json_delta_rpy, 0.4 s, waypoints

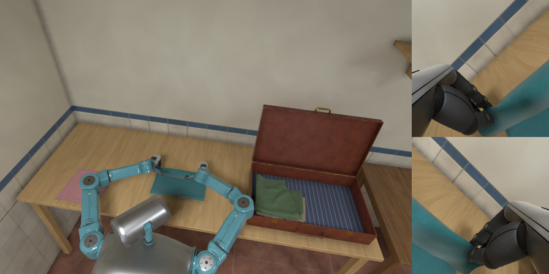R 703 -137 131, 27 0 -96, 96 0 27, 0, tips 15 36 125, 21 50 126, 1 50 126. L 706 140 129, 27 0 -96, -96 0 -27, 2, tips 15 -34 124, 22 -51 126, 1 -51 126. Base. Camera -337 -247 1362, 74 7 -67, 15 -99 5

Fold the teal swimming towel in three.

{"right": {"position": {"x": -25.9, "y": -2.3, "z": -20.4}, "rotation": {"roll": 0.1, "pitch": -5.7, "yaw": 0.0}, "thumb": {"thumb_x": 4.4, "thumb_y": 37.4, "thumb_z": -18.1}, "index": {"index_x": -2.9, "index_y": -23.6, "index_z": -12.2}, "middle": {"middle_x": 3.8, "middle_y": -11.6, "middle_z": -7.1}}, "left": {"position": {"x": -26.3, "y": -1.0, "z": -20.0}, "rotation": {"roll": -0.1, "pitch": -5.7, "yaw": 0.0}, "grip": 0.00, "thumb": {"thumb_x": 4.9, "thumb_y": -35.5, "thumb_z": -16.9}, "index": {"index_x": -4.1, "index_y": 24.6, "index_z": -12.9}, "middle": {"middle_x": 4.0, "middle_y": 13.2, "middle_z": -7.4}}, "base": {"forward": 0.1, "left": 0.0, "turn_left": 0.0}}
